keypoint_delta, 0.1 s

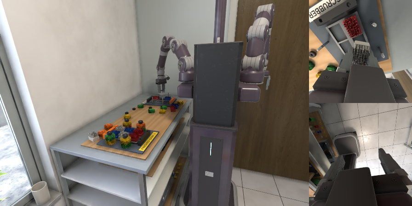R 737 303 1156, 0 100 0, 93 0 -38, 94. L 47 384 1511, 0 100 -1, 82 1 57, 38. Base. Camera 494, -2 31 95, 100 5 0

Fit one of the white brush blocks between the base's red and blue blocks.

R500500499 L500501499477500509524500492 B500500500
